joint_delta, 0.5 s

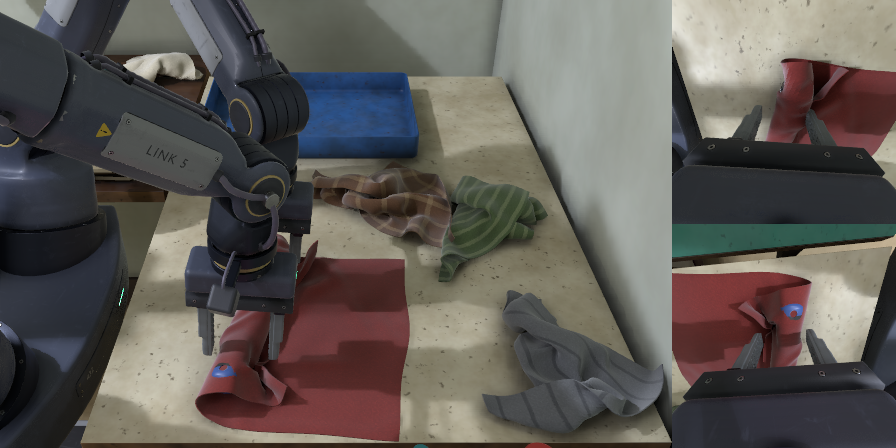R joints -16 28 5 114 -24 54 -51, 371 -104 42, -9 0 -100, -100 0 9, 62. L joints -21 36 10 106 -25 56 -41, 384 33 43, -9 0 -100, 100 0 -9, 62. Torso joints 399. Base. Camera 483 -653 611, -1 81 -59, 100 1 0

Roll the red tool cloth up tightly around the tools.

R497483506492510527496500 L498484506488510528493499
